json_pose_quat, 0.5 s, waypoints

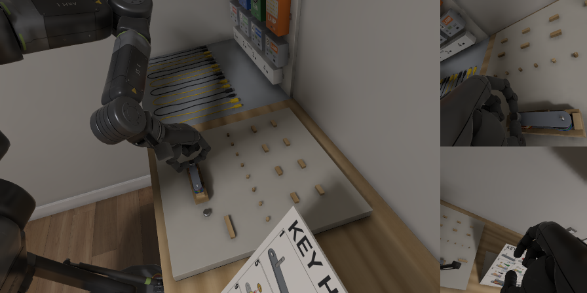R 298 46 563, 0 0 -100, 100 0 0, 11, tips 18 29 106, 17 65 108, 6 44 74, -10 40 66, -21 39 60. L 351 216 66, 0 0 -100, -73 -69 0, 2, tips 18 -33 106, 24 -58 107, 7 -43 71, -10 -40 63, -21 -39 57. Base. Camera 472 -205 533, -8 71 -70, 99 -1 -12
{"right": {"position": [0.298, 0.046, 0.563], "rotation": [0.001, 0.707, 0.707, -0.002], "gripper": 0.011, "thumb": [0.018, 0.029, 0.106], "index": [0.017, 0.065, 0.108], "middle": [0.006, 0.044, 0.074], "ring": [-0.010, 0.040, 0.066], "little": [-0.021, 0.039, 0.060]}, "left": {"position": [0.351, 0.216, 0.066], "rotation": [0.002, 0.919, -0.395, 0.001], "gripper": 0.002, "thumb": [0.018, -0.033, 0.106], "index": [0.024, -0.058, 0.107], "middle": [0.007, -0.043, 0.071], "ring": [-0.010, -0.040, 0.063], "little": [-0.021, -0.039, 0.057]}, "base": [0.000, 0.000, 0.000]}

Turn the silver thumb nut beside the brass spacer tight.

{"right": {"position": [0.299, 0.046, 0.563], "thumb": [0.018, 0.028, 0.106], "middle": [0.006, 0.044, 0.075], "ring": [-0.010, 0.041, 0.066], "little": [-0.020, 0.039, 0.060]}, "left": {"position": [0.351, 0.215, 0.066], "rotation": [-0.001, 0.918, -0.397, -0.002], "gripper": 0.000, "thumb": [0.020, -0.049, 0.098], "index": [0.021, -0.044, 0.099], "middle": [0.007, -0.044, 0.066], "ring": [-0.010, -0.041, 0.058], "little": [-0.021, -0.040, 0.053]}}
